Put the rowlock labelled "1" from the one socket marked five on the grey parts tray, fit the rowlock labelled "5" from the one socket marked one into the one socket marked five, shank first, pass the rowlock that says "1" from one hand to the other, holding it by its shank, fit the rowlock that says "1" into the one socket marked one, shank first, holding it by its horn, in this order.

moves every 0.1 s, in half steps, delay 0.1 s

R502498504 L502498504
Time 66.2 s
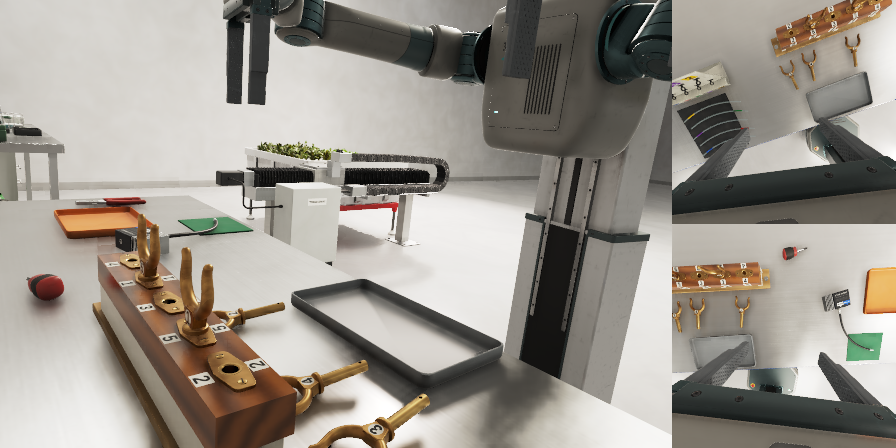C513 R466498441500600500458500591128e480449523 L548489343500600500458500591128e633434341

L494502504498500502500
L480510506496498506492
L454528509492496514500
L424546512487494522493
L400560514483492530500
L386568515479492536493
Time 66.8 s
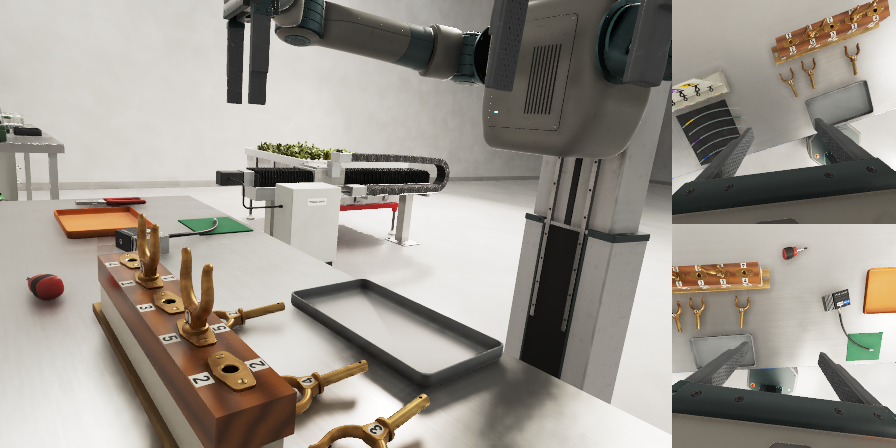C513 R466497441500600500458500591128e480449523 L542493343494600496456501590113e630435341

L380572517477490537500e450520499
L378572517477490537494e444518501
L378572517477490537500e434522502
L378570517479492540493e430530504
L378570517479492540500e424538506
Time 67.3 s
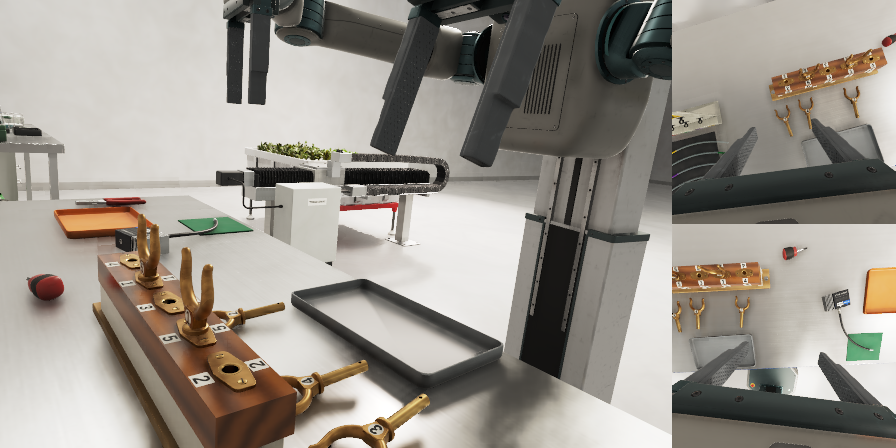C513 R466497441500600500458500591128e480449523 L517508346472594480449503586100e620438341

L378570517479492540494e416546510
L380568517477492537500e410550514
L382568515477492537500e404558520
L392566509481492534500
L406564500485494526500
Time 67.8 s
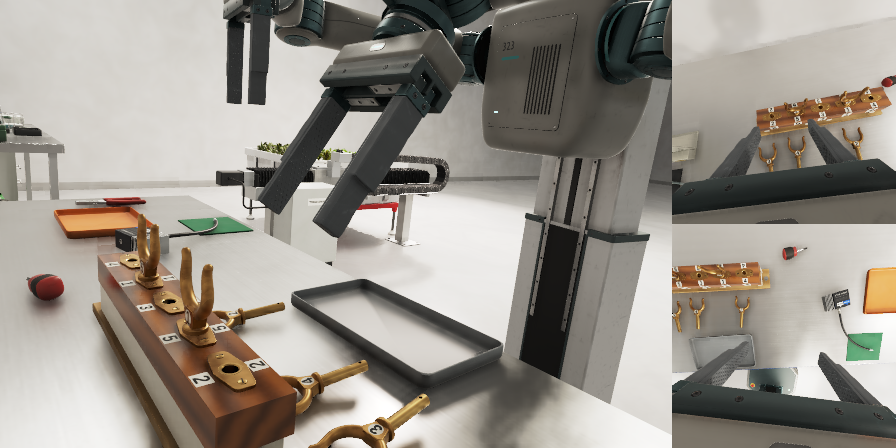C513 R466498441500600500458500591128e480449523 L495521348453581466444502583087e603447343

L424560486492496518500
L441556477494498510497
L457546475498500506497
L470532479498500502500
L484518488
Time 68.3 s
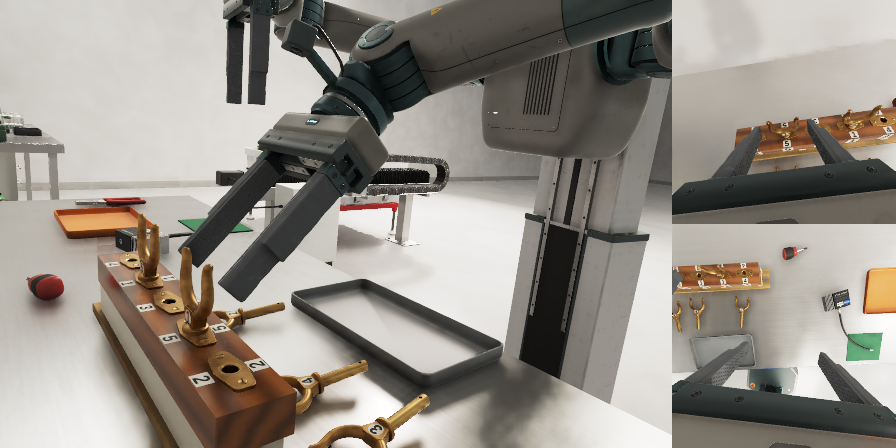C513 R466497441500600500458500591128e480449523 L476536346443571458441500581084e590458347

L492508496
hold
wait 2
L502496502
hold
L502494504
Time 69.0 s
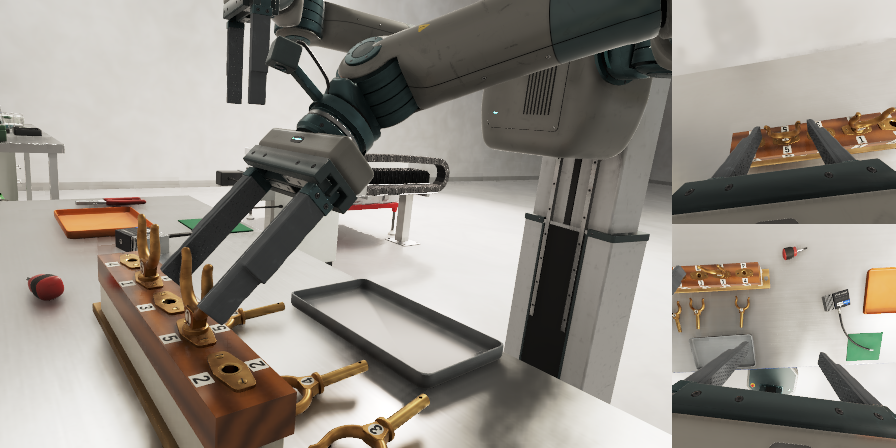C513 R466497441500600500458500591128e480449523 L474539344443571458441500581084e588460348

L502492504
hold
hold
L502498504
L502498504
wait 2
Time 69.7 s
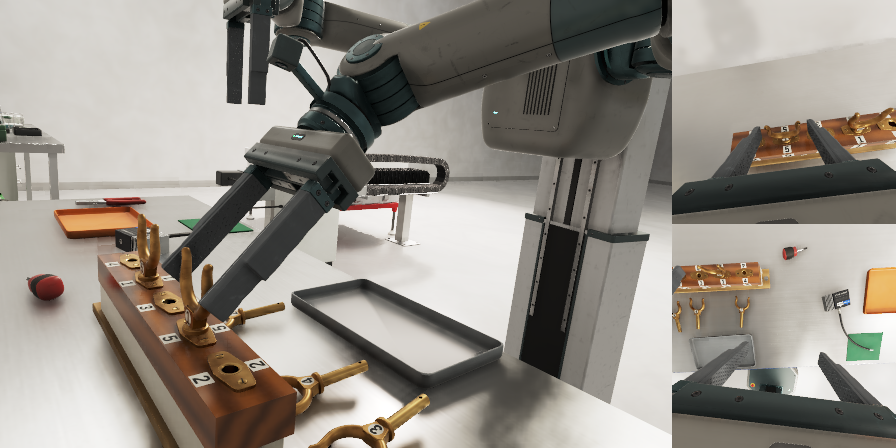C513 R466498441500600500458500591128e480449523 L474538344443571458441500581084e589460347

L502498502e490496504
L502500502500500500462
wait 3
L502498502
L502488502
L502476502
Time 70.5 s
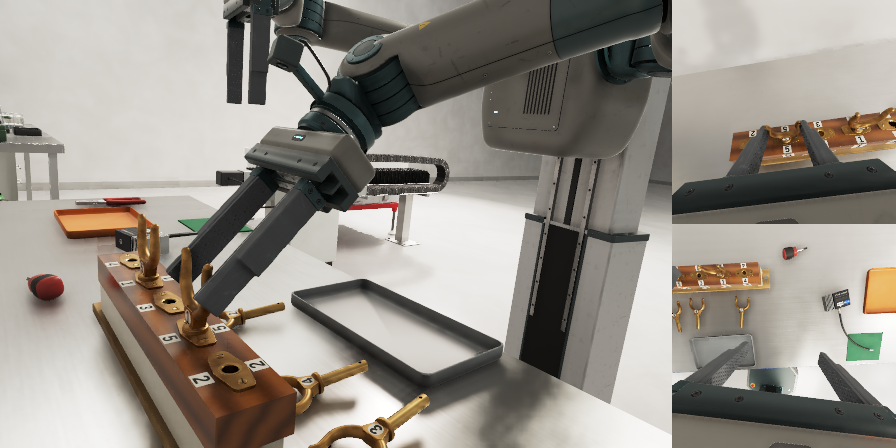C513 R466497441500600500458500591128e480449523 L474538344443571458441500581059e588459348

L502450502
L502426504
L502406504e504454500
L504404508e506452500
L516420520504494498500e504452502
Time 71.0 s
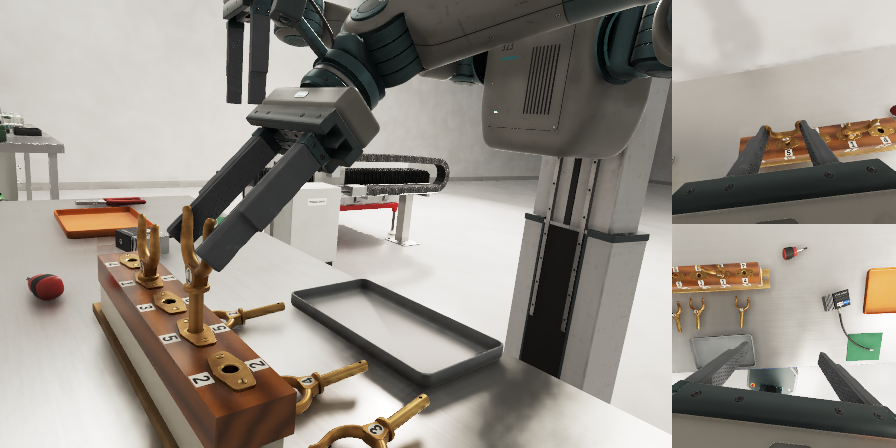C513 R466497441500600500458500591128e480449523 L474527344443571458441500581059e590454347

L533448541508488496500
L554484567514478492500
L574514590518472488500
L586532606520466486500e474500511
L591540612522464485500e466504515
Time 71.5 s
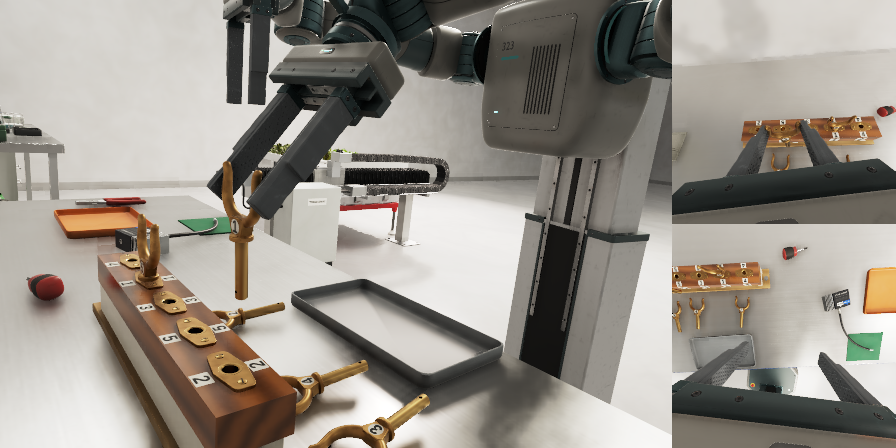C513 R466498441500600500458500591128e480449523 L483521355451577458432497573059e591447347

L593544616522464485500e462506517
L593544616522464483500e458512519
L595546616522464483500e458520519
L595546618524464483500e460522519
L593544618524464485500e460522519
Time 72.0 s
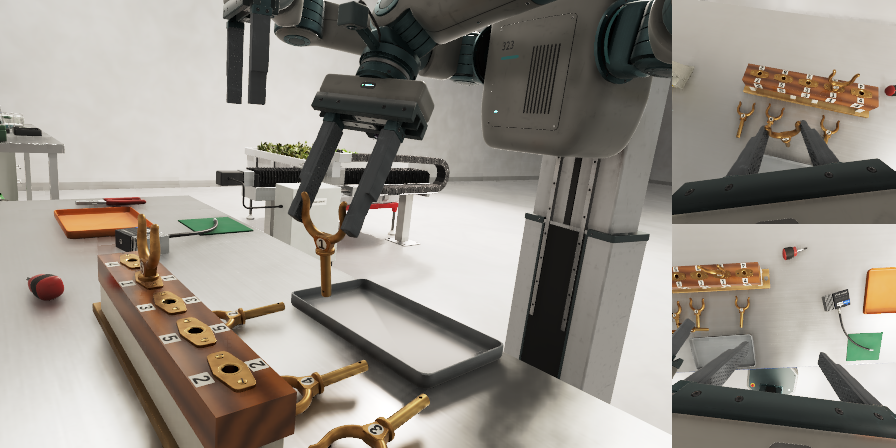C513 R466497441500600500458500591128e480448523 L500529375469586460416495555059e585449350

L593544618524464485500
L591542616522464485500
L587542612522466485500
L572534594518472486500e468532519
L552524569514480490500e478522513
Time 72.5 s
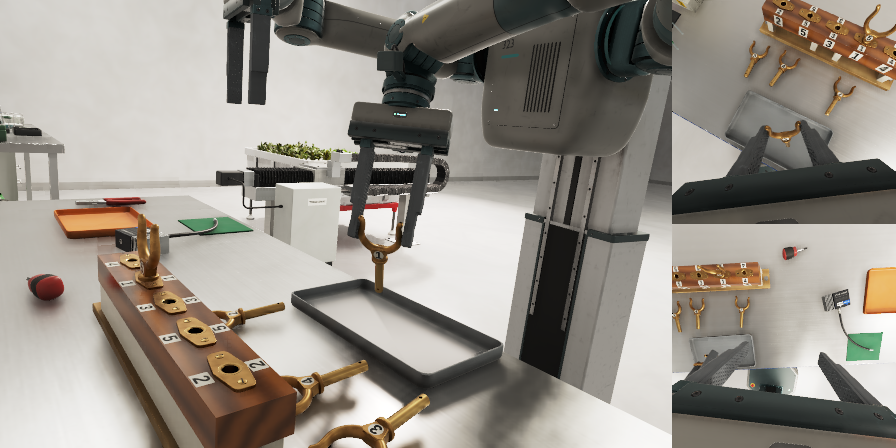C513 R466497441500600500458500591128e479448523 L521539400489595471404498529059e577454353

L531512541508488494500
L516504520
hold
hold
hold
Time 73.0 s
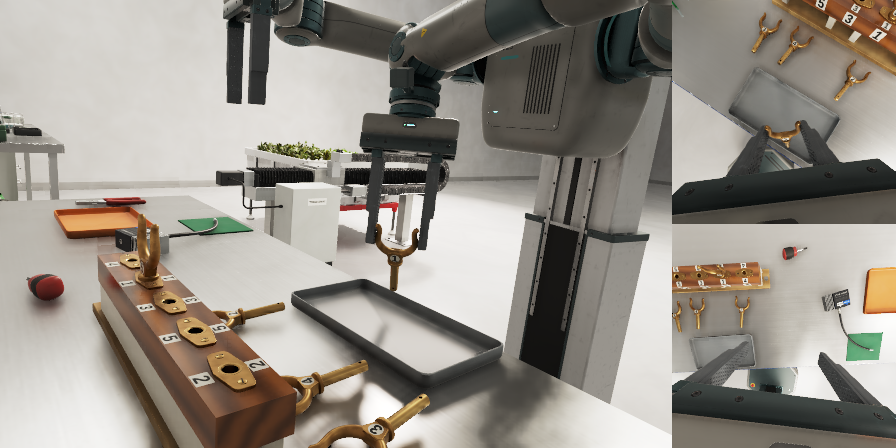C513 R466497441500600500458500591128e480448523 L526542407494597475402500522059e575457355

hold
hold
hold
L502500504
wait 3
L500510502
L500524500500498500500
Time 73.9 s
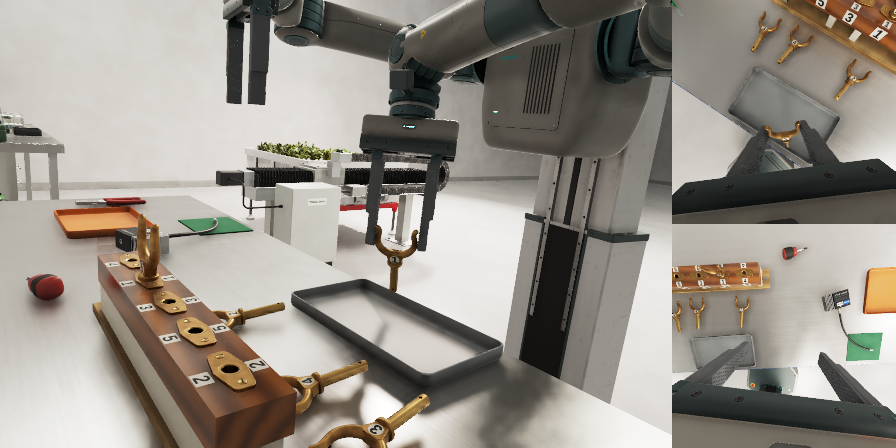C513 R466498441500600500458500591128e480448523 L526542407494597475402500522059e574457355

L498536492504498500500
L494540480508498500500
L493542468512498498500
L493542460516500498500
L493544458518500496500
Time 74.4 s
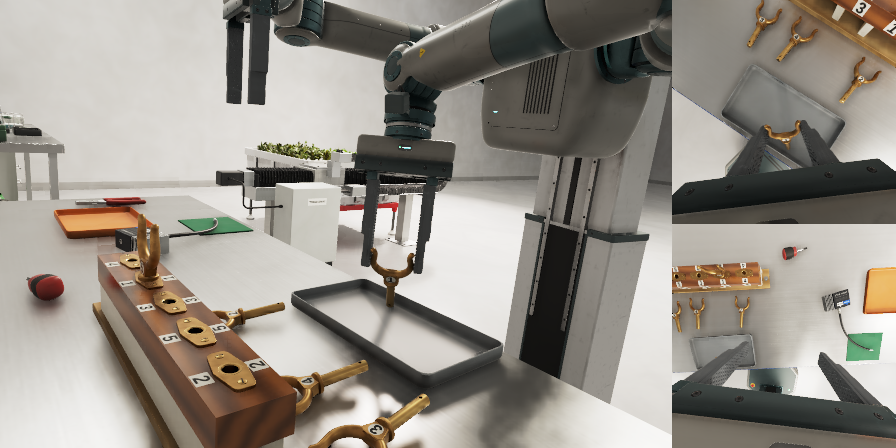C513 R466497441500600500458500591128e480448523 L525550404496598479402500521059e577462354

L493548460518500496500
L495552468518500496500e532524485
L495554474516500498500
L496550482516500498500
L498544486514500498500
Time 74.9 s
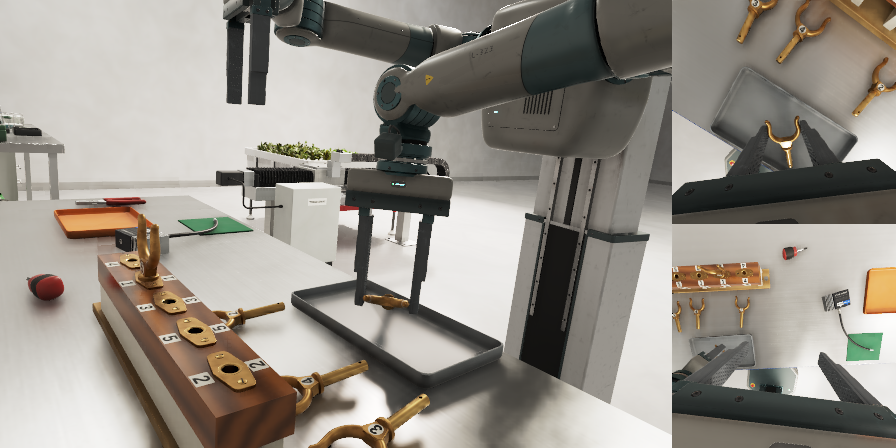C513 R466498441500600500458500591128e480449523 L523560397498600491402500521059e586467349

L498536492512500498500
L500528496508500498517
hold
hold
L500500502
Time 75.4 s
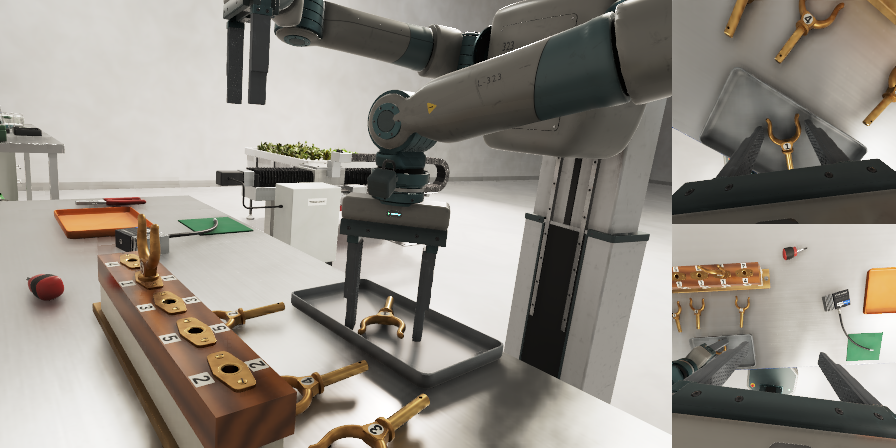C513 R466497441500600500458500591128e480449523 L523567394500600500402500521076e589472348

hold
hold
hold
L500484502
L496470502500502500500
L478446495496508502500
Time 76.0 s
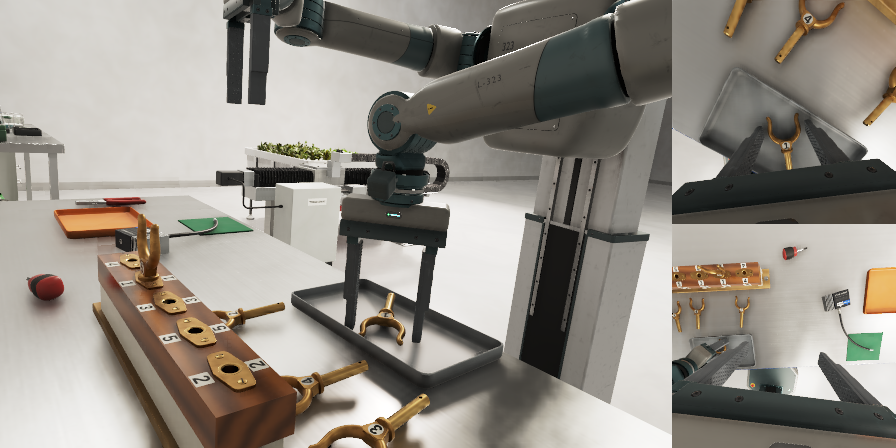C513 R466498441500600500458500591128e480449523 L523567394500600500402500521076e589472348

L456432489492514506500
L422426480486524510500e454456519
L395426472482534512503
L377428467480540514500
L371430465478542513500
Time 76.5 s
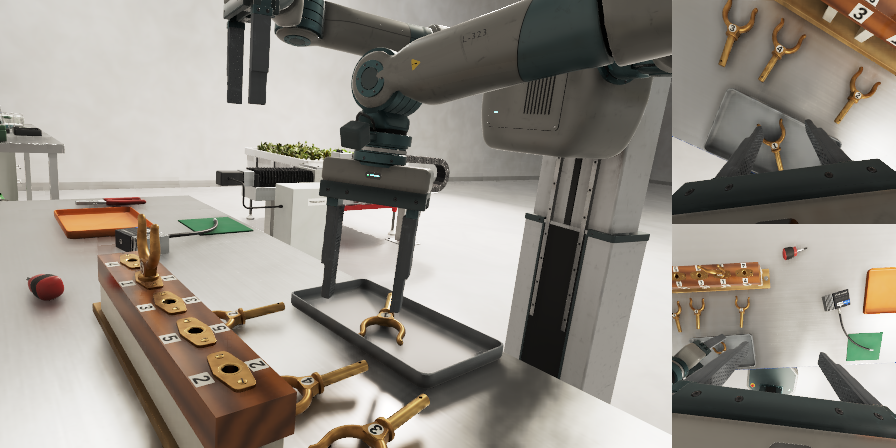C513 R466497441500600500458500591128e480449523 L514557392496600495405498530077e584465350

L369430465478542515500e433466538
L367430465476542515500e437464541
L367428465476542515500e439464543
L365430465476542515503e437472547
L367432467478542515500e443480545
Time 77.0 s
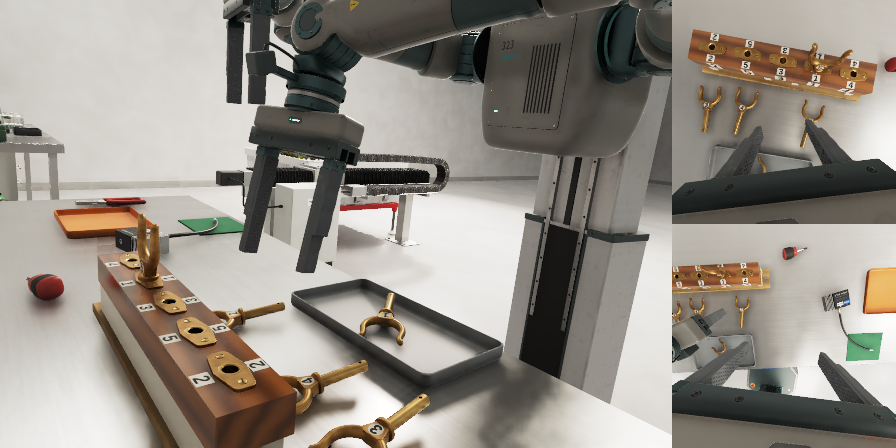C513 R466497441500600500458500591128e479448523 L487543384484597484418496557079e571457358

L371438467478540515500e447482545
L389460469482532514500
L409488472486524512500
L435524474492514508500
L455548477
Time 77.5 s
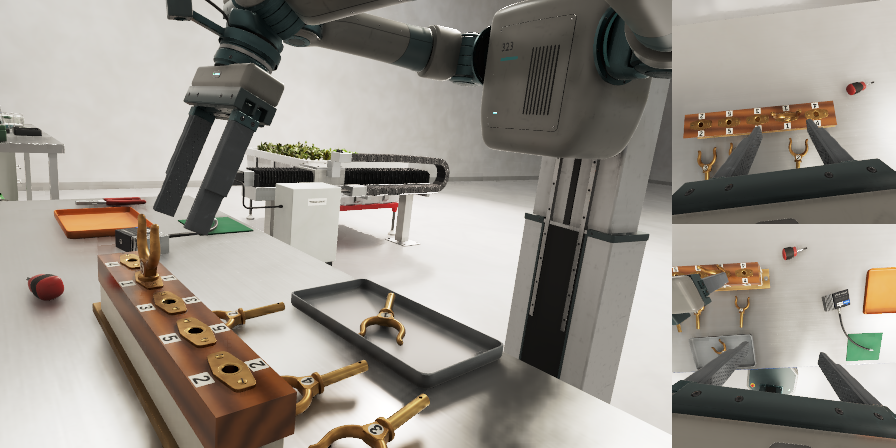C513 R466497441500600500458500591128e480449523 L459531377468592476438499579082e561453366

L474554483
L484542490498502502500
L494522496
hold
hold
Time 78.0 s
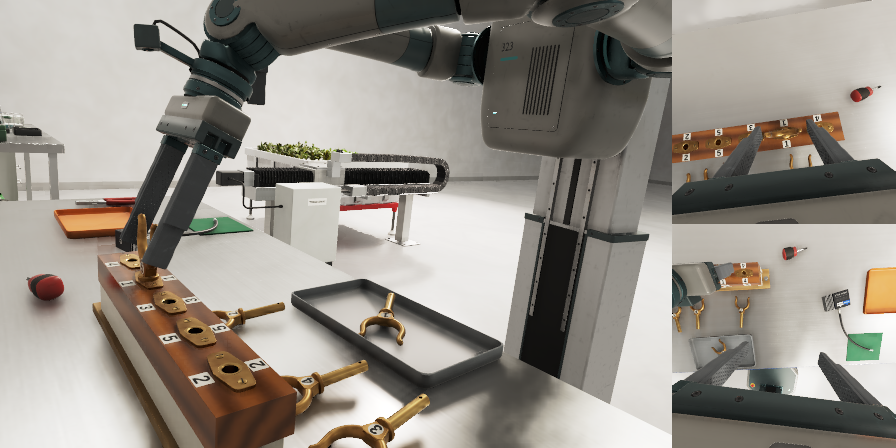C513 R466498441500600500458500591128e480449523 L452540373466591475441500581082e557460369

hold
hold
L502500500
L502500500500498500464
hold
hold
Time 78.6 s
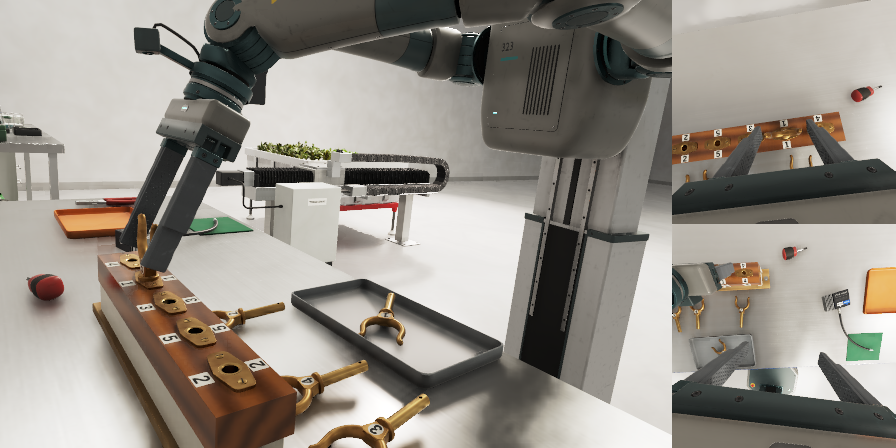C513 R466498441500600500458500591128e480449523 L452540373466591475441500581082e557460369

hold
L502496502
L502488502
L502474502
L502446502
L502422502e500460502
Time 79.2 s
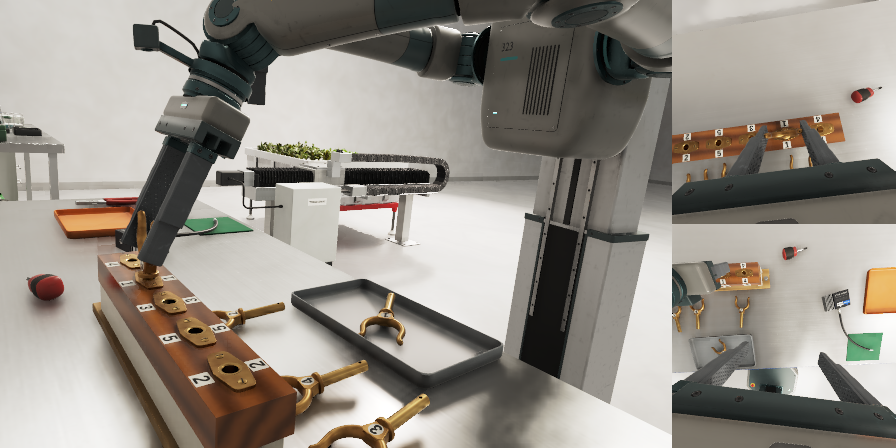C513 R466498441500600500458500591128e480449523 L452539373466591475441500580059e557460369

L504406502e504452500
L508402496e506450498
L520416480e516458488
L535436455
L556462427
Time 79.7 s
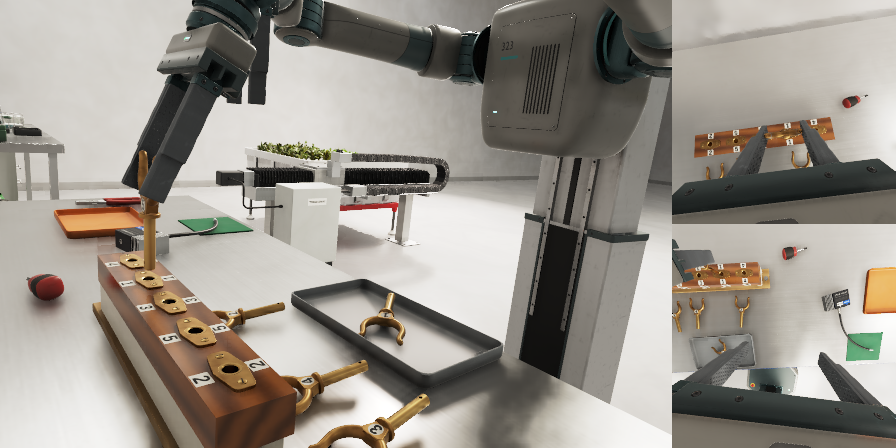C513 R466497441500600500458500591128e480448523 L454521371466591475441500580059e559450368

L574482404
L585494390e586506436
L585502392e583506442
L570510410e569512456
L554518433e545514471
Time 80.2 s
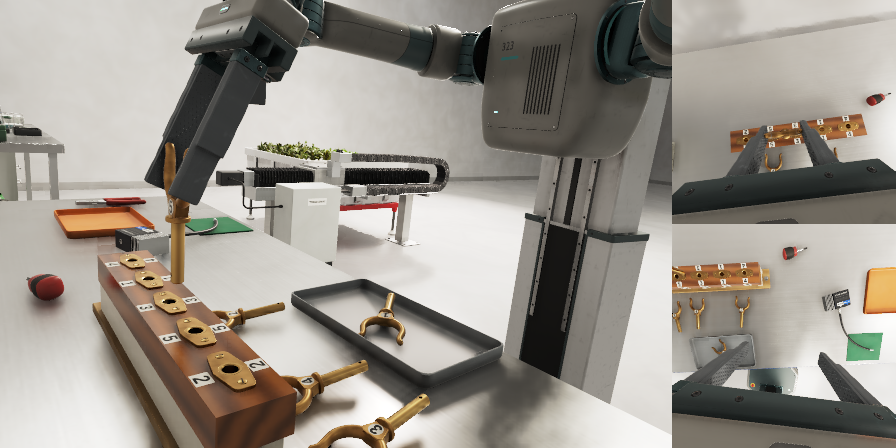C513 R466497441500600500458500591128e480449523 L469519350466591475441500580059e574449356

L531522463
L516520482
hold
hold
hold
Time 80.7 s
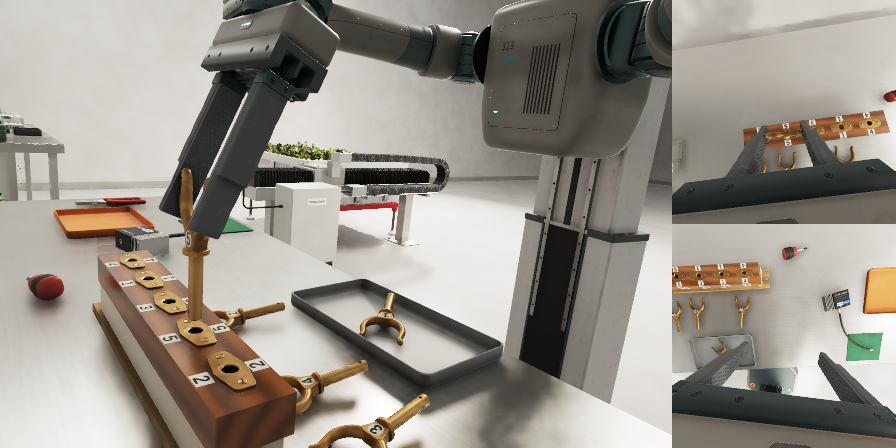C513 R466498441500600500458500591128e480449523 L474523343466591475441500580059e581451351

L502496504
hold
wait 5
L502500504
L502506506
L502514506
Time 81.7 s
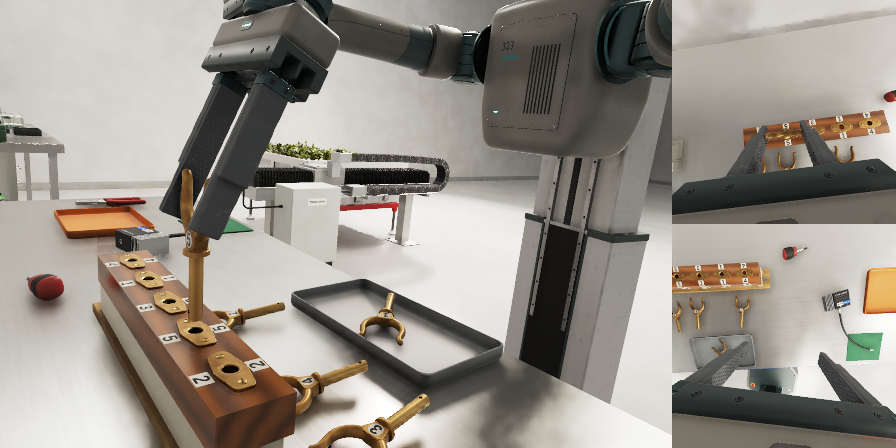C513 R466497441500600500458500591128e480448523 L474523343466591475441500580059e581451351

L502520506
L502528504
L502536502
L502546504
L500552502
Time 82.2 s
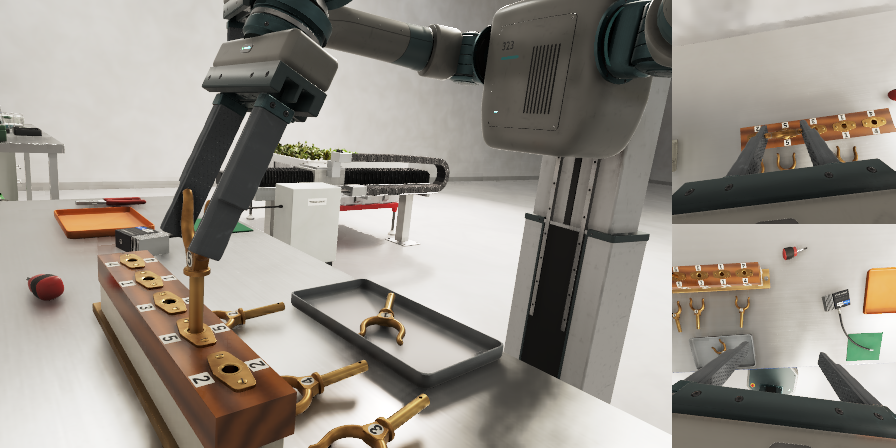C513 R466497441500600500458500591128e480448523 L474529344466591475441500580059e581454351

L500552504
L502546504e486522506
L502534504
L502520504
hold
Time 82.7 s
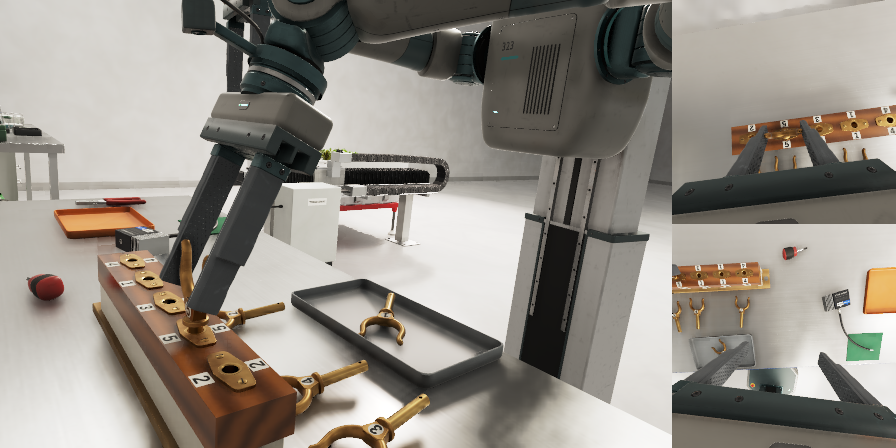C513 R466498441500600500458500591128e480449523 L474539344466591475440500580059e580459352

hold
hold
L502500504500500500521
hold
hold
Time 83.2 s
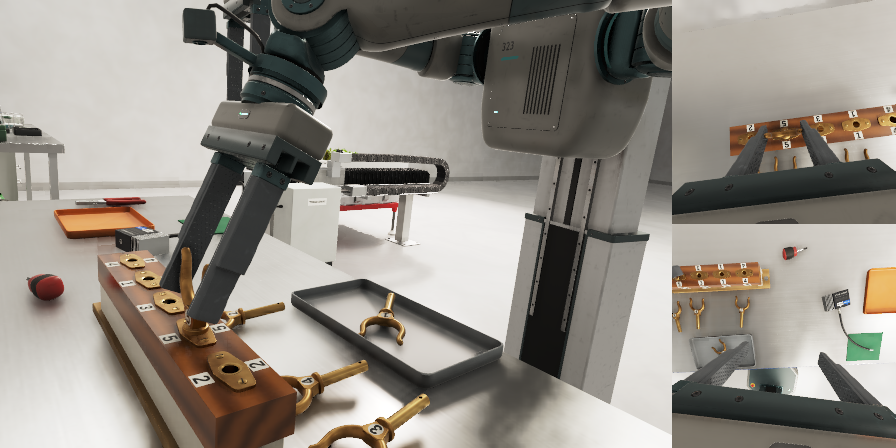C513 R466497441500600500458500591128e480449523 L474540344466591475440500580074e580459352

hold
R508502500500498500496 L504490504
R518510494500494500500e504490494 L508480506
R536528485500484500489e504496490 L516458512
R559546473498474500500e504508482 L524436521
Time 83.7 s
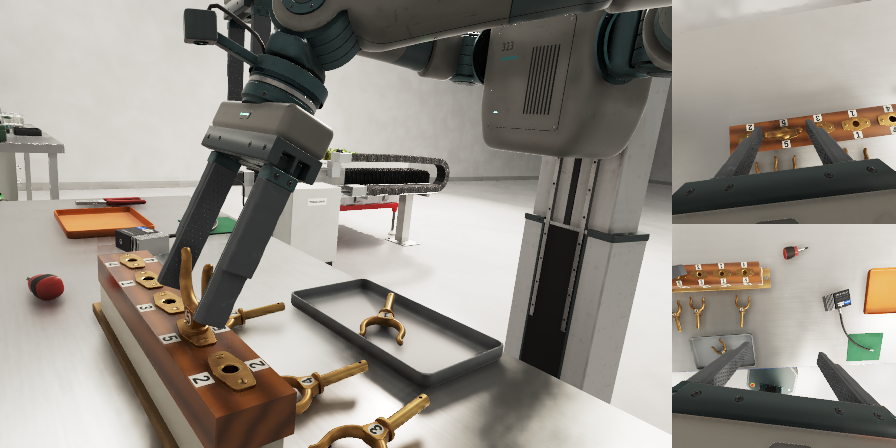C513 R467498440500600500457500590124e480448523 L474540344466591475440500580080e580459352

R581564464498466500488 L529418529502504500497
R593576458498462500500 L529416541506508500500
R597580456498460500489 L525424555512516500496
R599582452500458500500 L516436568518526502500
R599580452500458500488 L510448578524532505495
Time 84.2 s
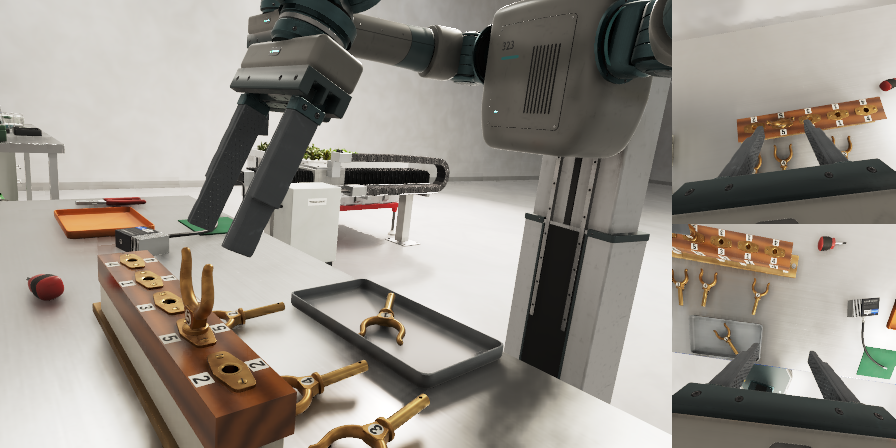C513 R480509434500600500440500580090e481453518 L478527349465591477443498582073e586452349

R601580452498458500500 L506454586526536507500
R599580454498458500488 L506456588528538507494
R599580454498458500500 L506456590528538505500e508506496
R599580454498458500488 L506454590530538505495e504504498
R599580452498458500500 L506454590530538505500
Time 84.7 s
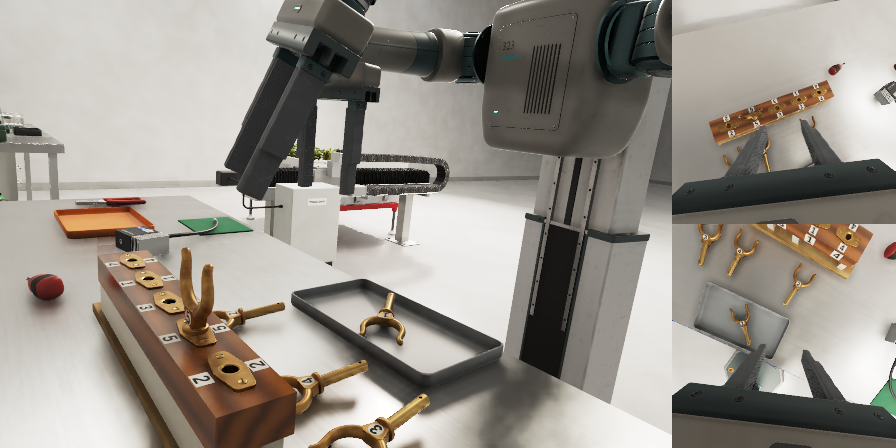C513 R502528422500600500417500556066e486463506 L480516367459591504466480592062e592451346

R599580454498458500490 L508454590530538507495
R595582454498460500500 L508454590530538507500
R583582462498466500496 L510454588528540507495
R561584471498474500500 L510452588528540507500
R538574485498484500500 L510454588528538507495
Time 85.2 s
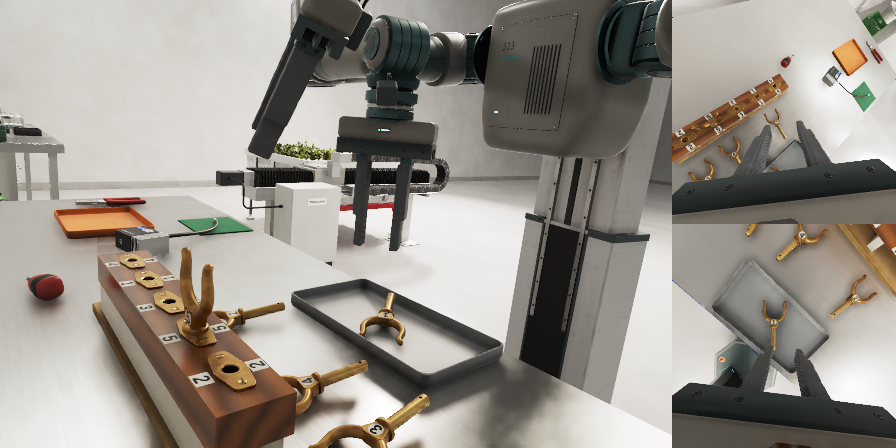C513 R520544413500600499405500532040e494473494 L482508383460586531489462592047e592453346

R520558494 L510454588528536505500
R506536500 L508460574524532505500e474518511
R504518502 L509468558518526502500e476512511
R502506502 L507478538512516502500e484508508
Le488504506
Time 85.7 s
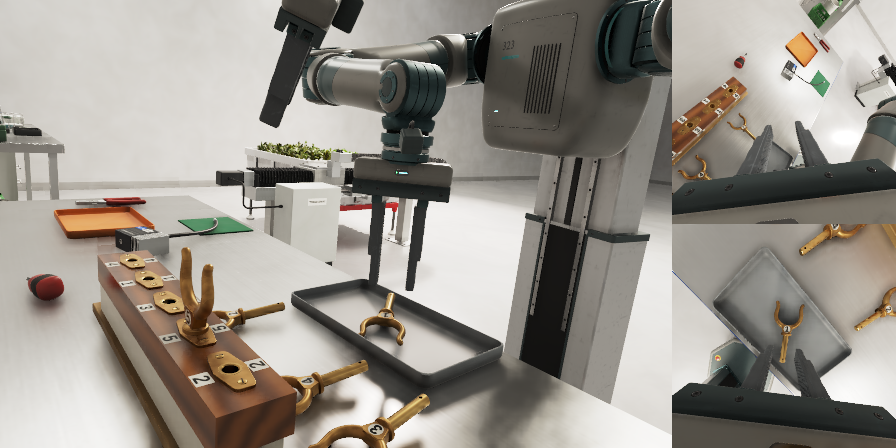C513 R526557410500600499403500523040e498480491 L483499399468577556514446583042e588457348

L504494508504502500497
L502496504502500500497
L500498504500500500500
hold
hold
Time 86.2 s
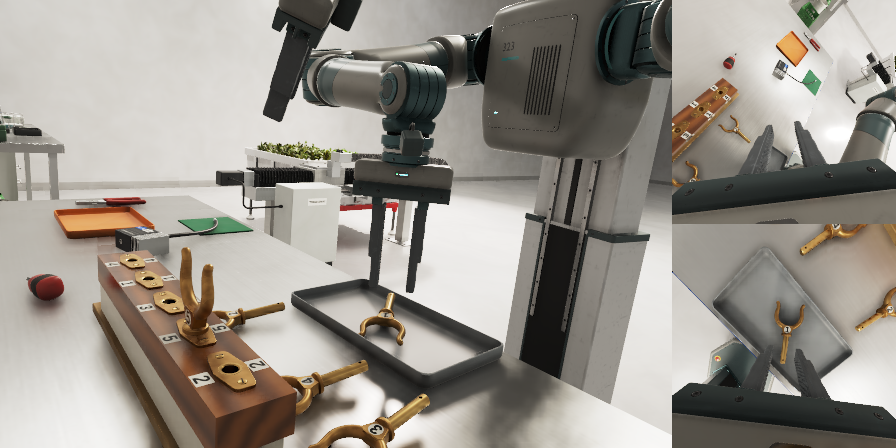C513 R526557410500600498403501523040e498480491 L484497402471574560519442580039e588457348

L502498502
hold
hold
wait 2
R502496504 L502500504
hold
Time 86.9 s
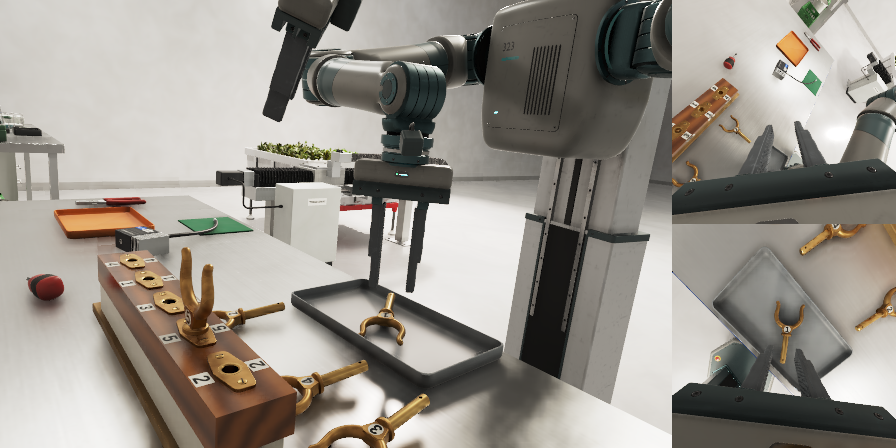C513 R526557410500600498403501523040e498480491 L484498402471574560519443580039e587457348

hold
L502498502
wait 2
R502508504500500500497
R500518502500498500492
R500536502
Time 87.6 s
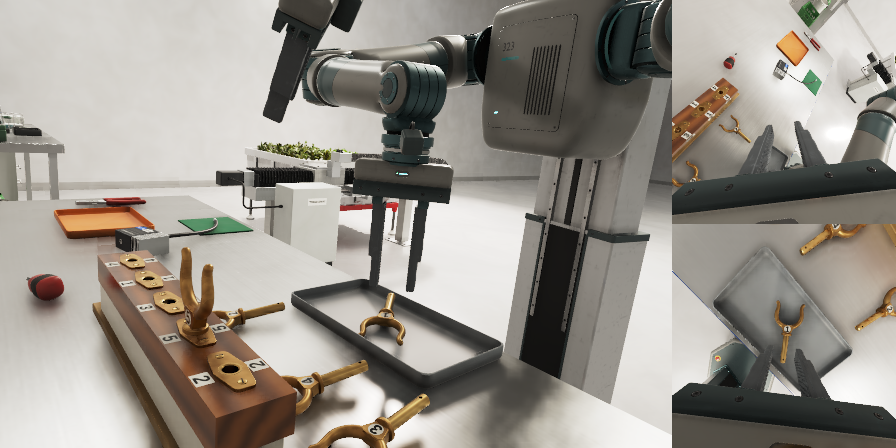C513 R526557410500600498403501523038e497480491 L484498402471574560519443580039e588457348

R498544500
R500546502500500502500
R500538502
hold
R500510502500500500497
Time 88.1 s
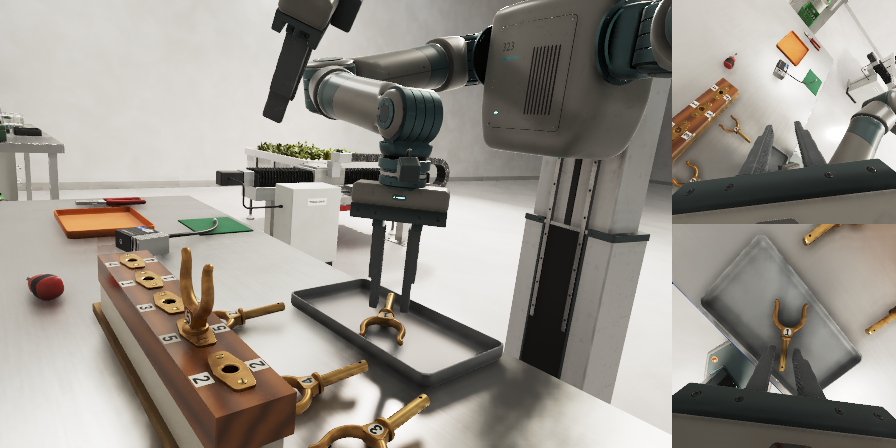C513 R526565410500600499402500522032e499485491 L484498402471574560519443580039e588457348

R500502502500500500497
R500500502500500500470
hold
hold
hold
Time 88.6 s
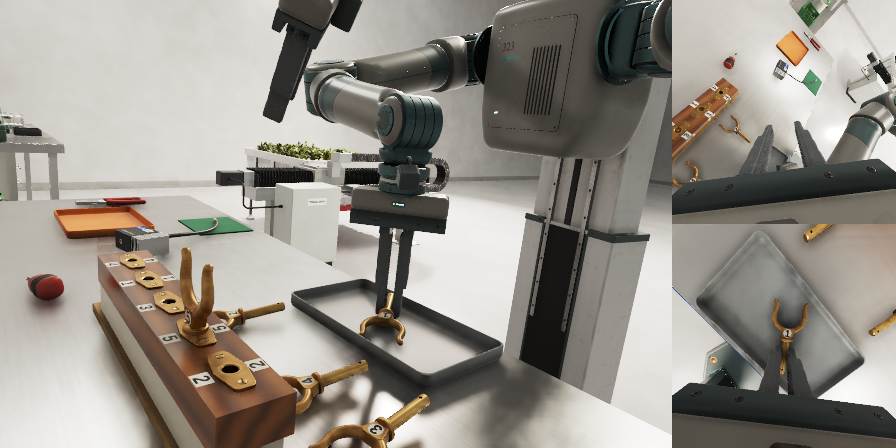C513 R526567410500600499402500522011e499486490 L484498402471574560519443580039e588457348

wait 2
R502486502
R500474502
R492454504494500502500
R480440506486500504500
R460432509474500505500
R444432513464500507500
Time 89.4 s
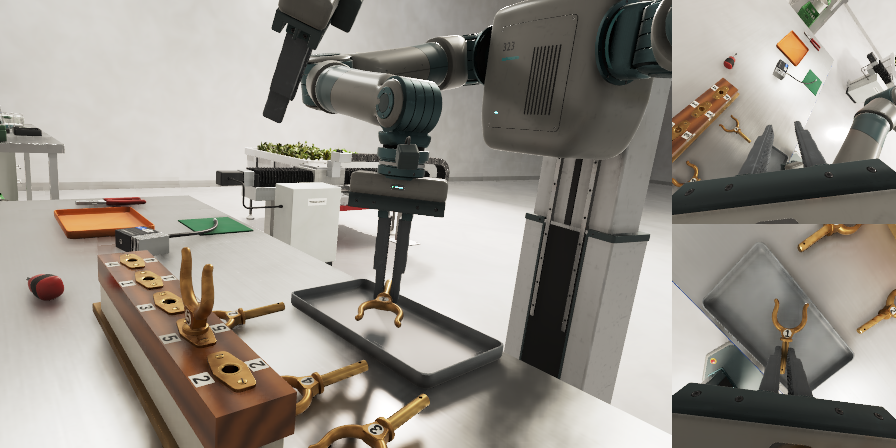C513 R524560410498600495402499522011e497482492 L484498402471574560519443580039e588457348

R430436514458500509500
R424438514454500509500e441498613
R424440514452500511500
R422440514452500511500
R424440516452500511500
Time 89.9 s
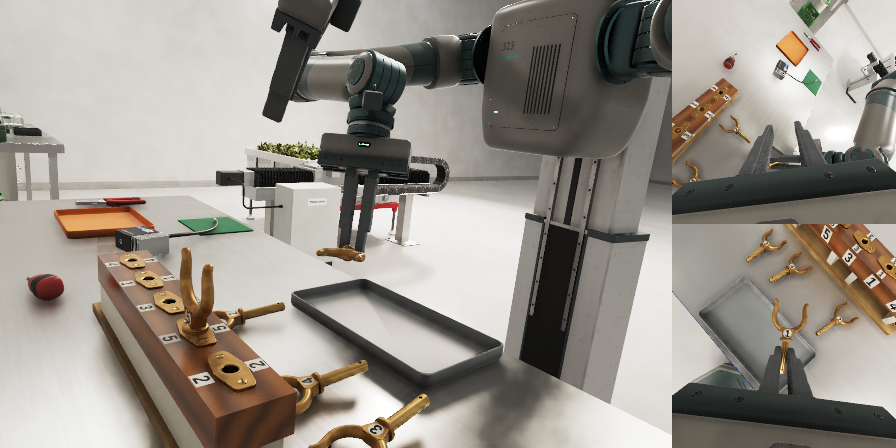C513 R509548412492593465403500522011e485479512 L484498402471574560519443580039e588457348

R422436516452500511500
R422436516452500511500
R422434516452500511500
R424436516452500511500
R424434518452500511500
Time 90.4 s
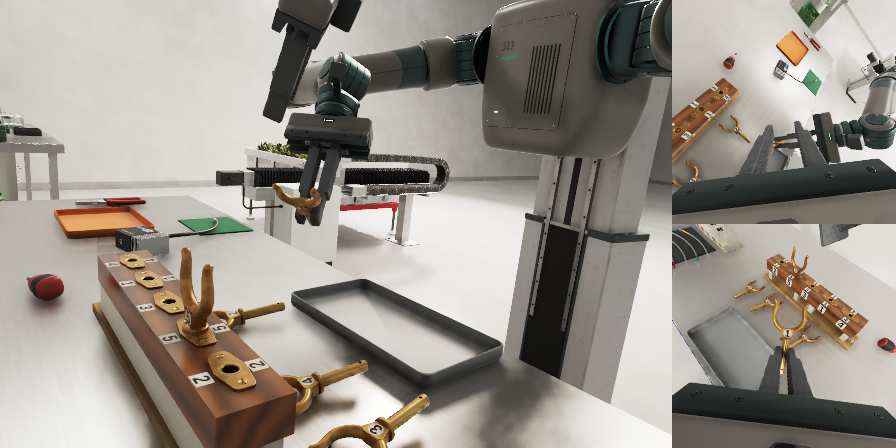C513 R493535415485575436403500522011e478482537 L484498402471574560519443580039e588457348

R426436518452500511500
R430438518456500511500
R444450517464500509500
R460462513474500507500
R478478507484502504500
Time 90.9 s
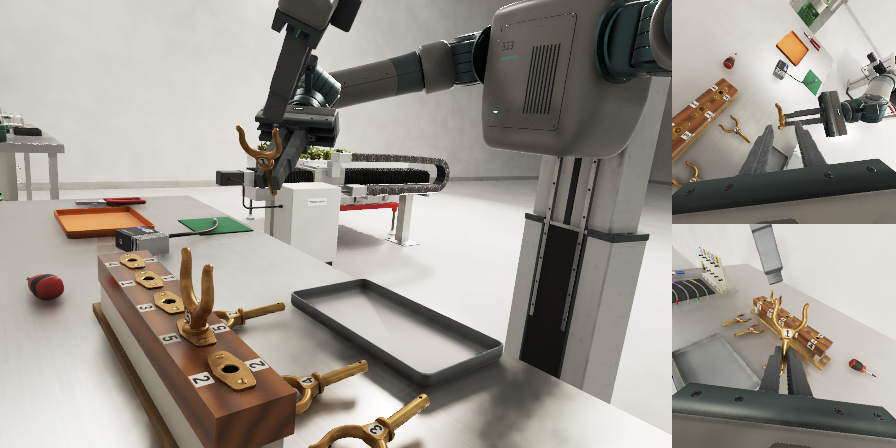C513 R479524418481552417402500522011e479489557 L484498402471574560519443580039e588457348

hold
hold
hold
R502496502
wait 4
R502496500
hold
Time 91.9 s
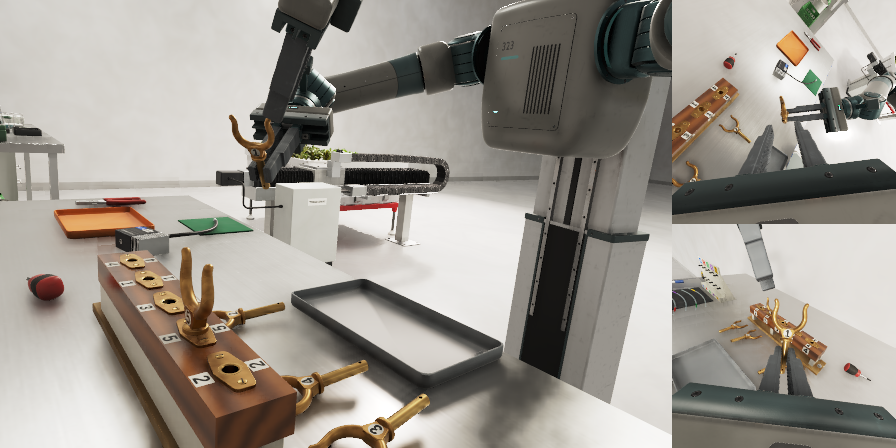C513 R476522418480548414403500523011e480492561 L484498402471574560519443580039e588457348

hold
hold
L498508512500500500497
L493520522
L487540538500502500495
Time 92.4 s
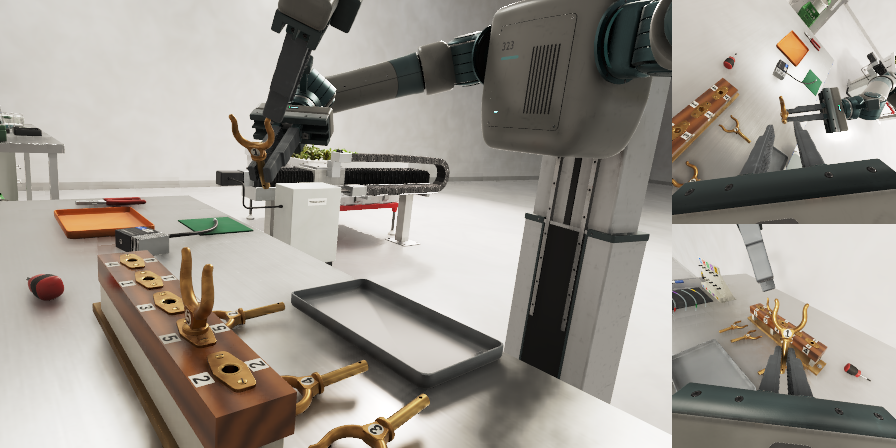C513 R477522418480548414403500523011e480491560 L484498403471574560519443580036e588457348

L481550548502500500492
L481550548
L485540540
L491522524
hold
